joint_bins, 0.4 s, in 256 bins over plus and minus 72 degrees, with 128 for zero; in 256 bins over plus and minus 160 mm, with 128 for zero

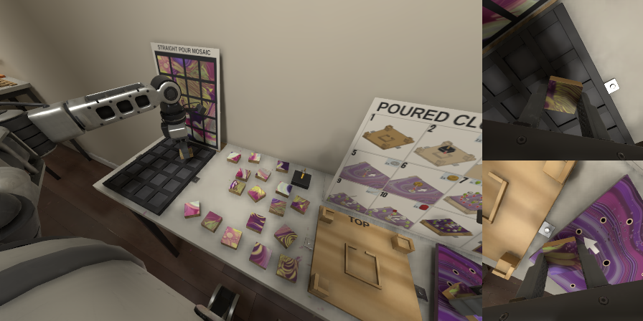R joints 70 82 -77 131 -97 87 4, 313 -314 65, 0 0 -100, 70 -71 0, 41. L joints 62 71 -62 99 82 -92 -20, 423 394 66, 0 0 -100, -71 -71 0, 41. Torso joints 376. Base. Head 25 44. Camera 114 35 433, 65 30 -69, 42 -91 0

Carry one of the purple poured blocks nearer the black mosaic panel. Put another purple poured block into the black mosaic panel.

135 85 121 127 123 137 124 72 125 132 131 112 129 130 160 72 129 128 128 128 128 128
